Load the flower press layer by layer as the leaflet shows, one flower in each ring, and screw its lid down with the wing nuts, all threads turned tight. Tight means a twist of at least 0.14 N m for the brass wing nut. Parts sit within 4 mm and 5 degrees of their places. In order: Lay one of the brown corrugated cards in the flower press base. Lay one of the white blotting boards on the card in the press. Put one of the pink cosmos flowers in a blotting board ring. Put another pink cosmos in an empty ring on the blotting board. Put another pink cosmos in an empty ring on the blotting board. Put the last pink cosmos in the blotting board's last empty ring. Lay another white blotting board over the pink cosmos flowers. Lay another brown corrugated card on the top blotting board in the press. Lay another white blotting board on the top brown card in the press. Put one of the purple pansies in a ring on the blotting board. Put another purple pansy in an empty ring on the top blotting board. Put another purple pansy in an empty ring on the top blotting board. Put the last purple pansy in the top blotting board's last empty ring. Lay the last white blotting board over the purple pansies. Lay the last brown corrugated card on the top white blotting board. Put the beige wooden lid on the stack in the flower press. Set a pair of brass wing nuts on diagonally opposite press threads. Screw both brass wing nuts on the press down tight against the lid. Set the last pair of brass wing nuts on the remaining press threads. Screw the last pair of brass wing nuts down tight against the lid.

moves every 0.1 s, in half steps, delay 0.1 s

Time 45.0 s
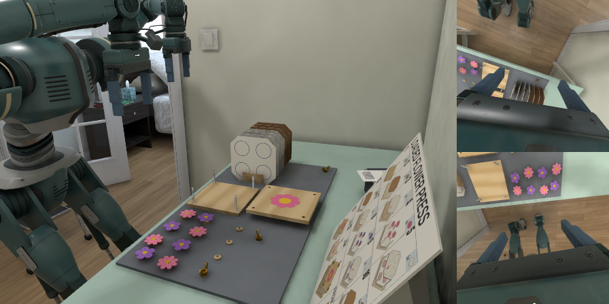C519 R446541442499600501470500405110e398496384 L457536539500600500531500595110e423477605

hold
B500502499
B499507496
B498514492
B497521489
B497526487
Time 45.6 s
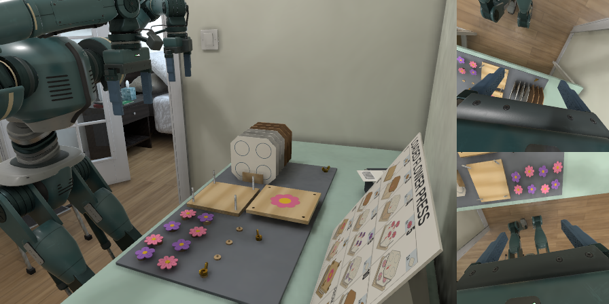C519 R445541444499600501468501405110e397496387 L458536541500600500532500595110e424477608

B497530484
B497532483
B496534482
B496533483
B496530484
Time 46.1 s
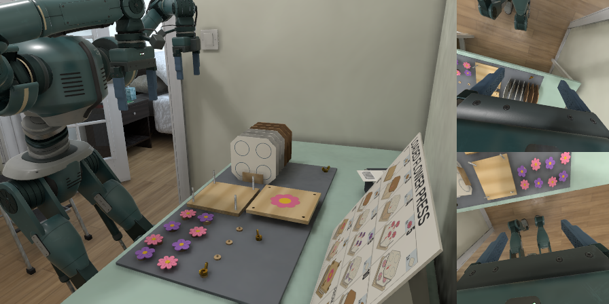C519 R445541456499600501462500407110e393496401 L464536552500600500538500592110e434477620

B497526486
B498520489
B499514492
B499508496
hold
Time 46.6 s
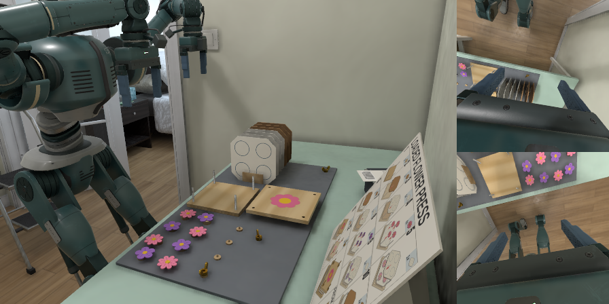C519 R446541464499600501458500409110e391496413 L469536559500600500542500591110e442477629

hold
hold
hold
hold
hold
R500508500e500508500 L500508500e500508500
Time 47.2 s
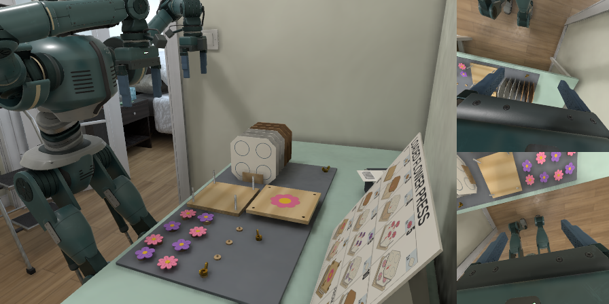C519 R446541464499600501458500409110e391496413 L469536559500600500542500591110e443477629

R500524500e500524500 L500524500e500524500
R500540500e500538500 L500540500e500538500
R500550500e501546498 L500550500e502544501
R500550500e501546498 L500550500e502542501
R500542500e500540500 L500542500e500540500
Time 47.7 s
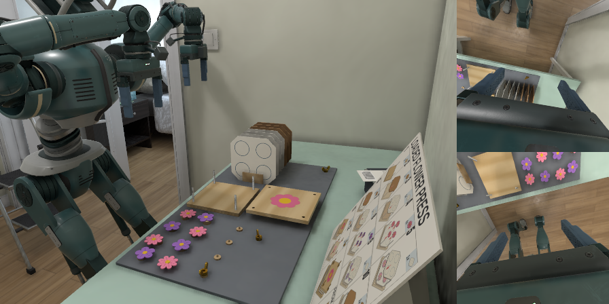C519 R446549465499600501458500409110e391504413 L469544559500600500542500591110e443484630

R500538500e500538500 L500538500e500540500
R500538500e500540500 L500538500e500540500
R500540500e500540500 L500540500e500540500
R500536500e500538500 L500536500e500540500
R500524500e499532502 L500524500e496536498
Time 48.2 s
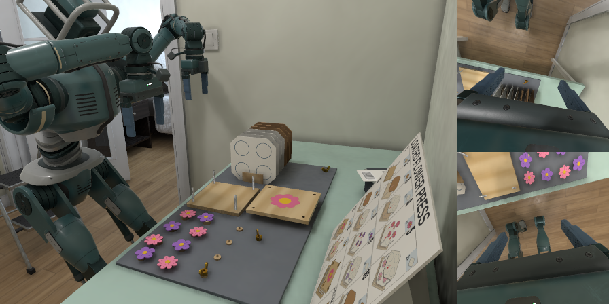C519 R446561465499600501458500409110e391515413 L469556559500600500542500591110e443495630

hold
hold
hold
hold
hold
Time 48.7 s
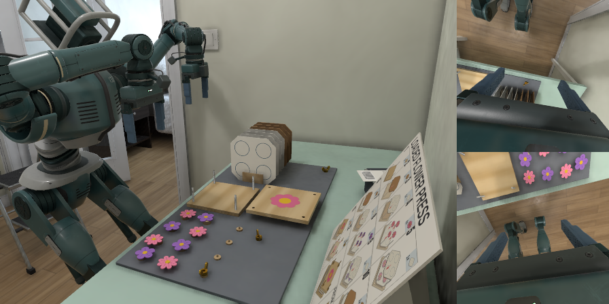C519 R446564465500600501459500409110e391519413 L469559559500600500542500591110e442500630

hold
L504502502501502498500
L510506502500506496500
L517510505500510494500
L527512509502514490500
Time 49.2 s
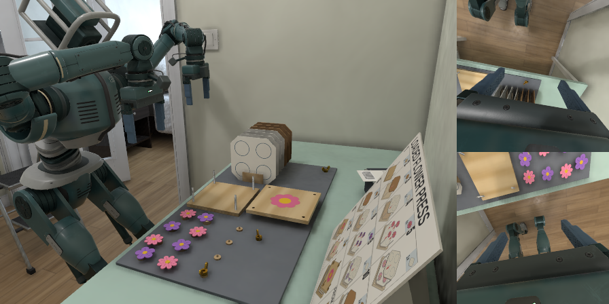C519 R446564464499600501458500409110e391519413 L470560559502600500545499589110e443500630

L535516510502520486500
L542518513503524482500
L548520515505530478500
L554522516508534475500
L560522516510538472500e509528515
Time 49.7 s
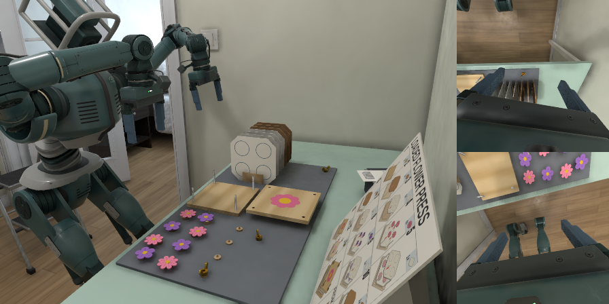C519 R446564464499600501458500409110e391519413 L482565563518598501563487577110e444504632

L562520517512542470500e510534517
L564520518516546467500e508534518
L567518517521550465500e506534518
L566514514523552464500e504536517
L563510511528552464500e506538518
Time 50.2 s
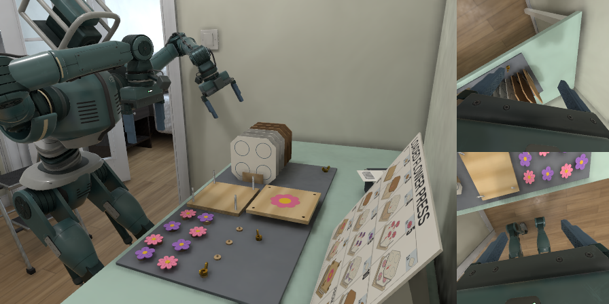C519 R446564464499600501458500409110e391519413 L499570567547588500581457540110e446512636

L559506509531554461500e502536516
L556502506536554461500e501540520
L549500503540554460500e501546518
L542496498543552459500e499546519
L535492495544552457500e493542517
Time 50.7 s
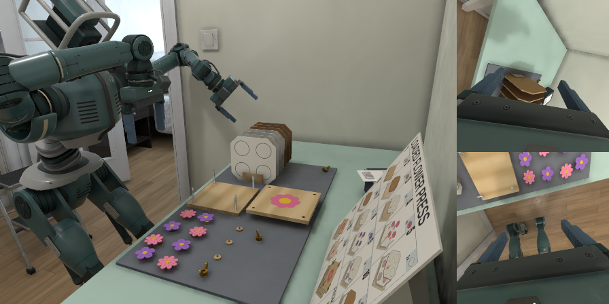C519 R446564464499600501458500409110e391519413 L514571569575566494564426480110e447523641

L525490491546548456500e494542515
L518486488549544455500e494542515
L512486486548542457500e491538511
L505484483547538459500e488538514
L497482481547534459500e488538512
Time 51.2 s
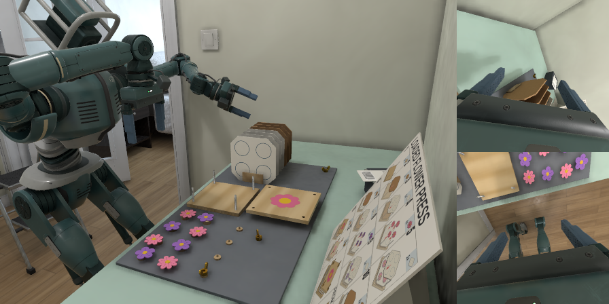C519 R446564464499600501458500409110e391519413 L520568566591537481513431429110e445534646

L492484482545530458500e489536511
L490486483542526461500e488530508
L486486481539522464500e490528509
L483486482535518467500
L483488484532516470500
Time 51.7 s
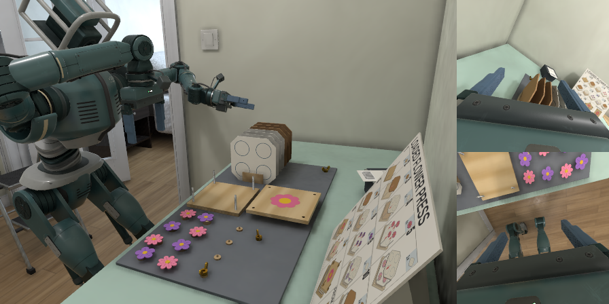C519 R446564464499600501458500409110e391519413 L517564560594514467473468409110e442543648

L484490487529512473500
L486492488523510477500
L487494490518508482500
L490494494512506486500
L493496495508504490500
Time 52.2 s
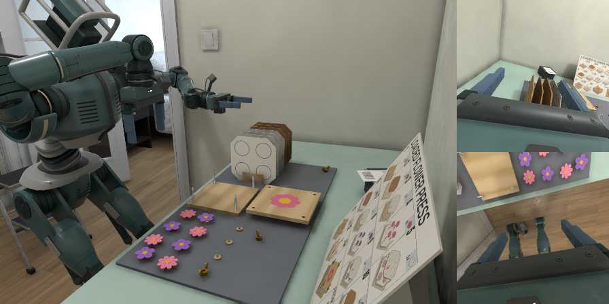C519 R446564464499600501458500409110e391519413 L513562557591501460460497409110e440549650

hold
hold
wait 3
Le498504499
Le496514500
Le493526501
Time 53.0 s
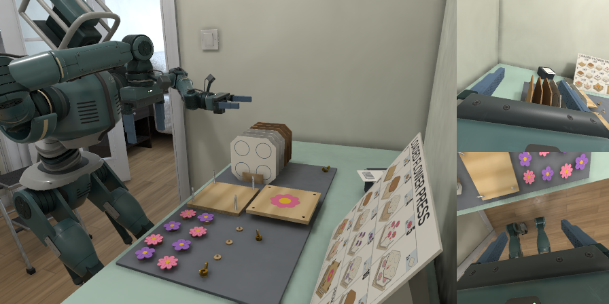C519 R446564464499600501458500409110e391519413 L513561557591500459459501409110e439550650

Le489542500
Le488550497
R502506490500506500460 L492512492500500500460e488566493
R509514469500518500460 L478536474500500500460e491594479
R515520452500526500460 L466550458500500500460e495608465
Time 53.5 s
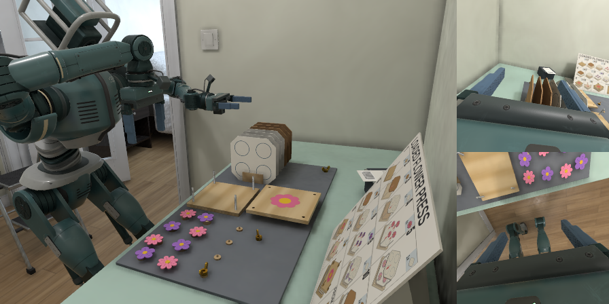C519 R446564464499600501457500410107e391519413 L512562556591500459459501409105e436562650

R517526442500532500460 L459562448500500500460
R517528438500536500463 L459572446500500500460
R519528434500538500500 L470582451500500500460
R520528437500538500500 L485590457500500500460
R520528437500538500500 L502590468500502500460
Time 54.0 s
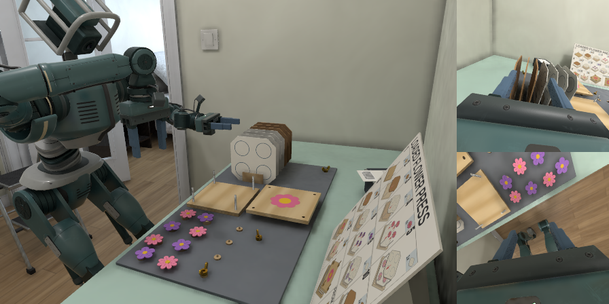C519 R450571448499600501431500427062e386524409 L503580543591499459459501409060e432592638

R518528436500536500500 L512578481502502501468
R518528436500536500500 L510550491
R518530436500536500500
R518528436501538498500e495508496
R519528434498538499500
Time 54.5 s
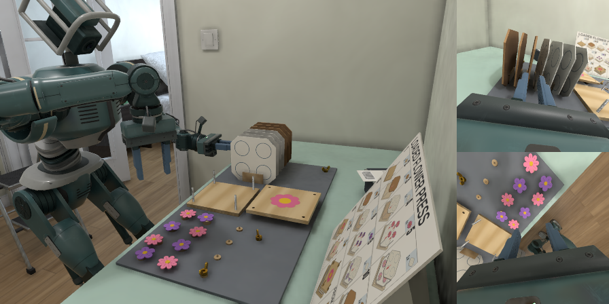C519 R455579430499600501410500456052e384529407 L504596538591499458459501409019e427601631

R520528435498536499500
R520530437500536500500 L502500501
R519530439500538500500
R517532442500538500500
R515536448500536500500
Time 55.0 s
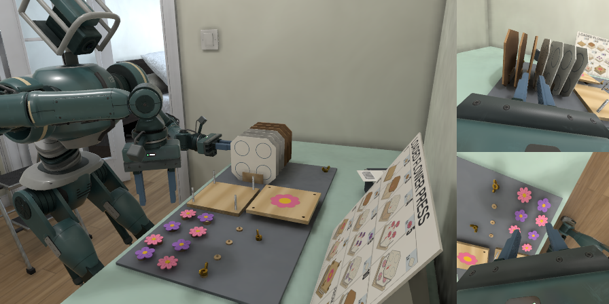C519 R460587412499600501400500490052e385532407 L504596539591500458458501409019e427601631

R515542454500536500500
R513548464498538499500
R508552471498538499500
R506558481500536500500
R505560489500534500500
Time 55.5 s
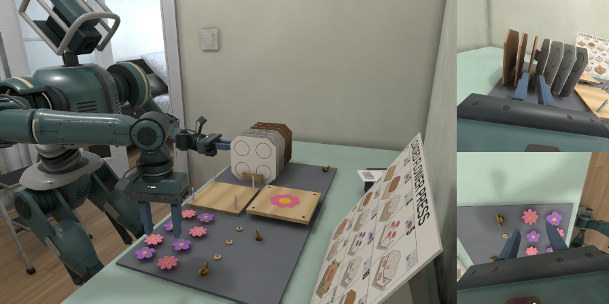C519 R464600401500600501403499526052e389538407 L504596539591500458458501409019e427601631

R502540496498522499500
hold
R500498500501500498500
hold
hold
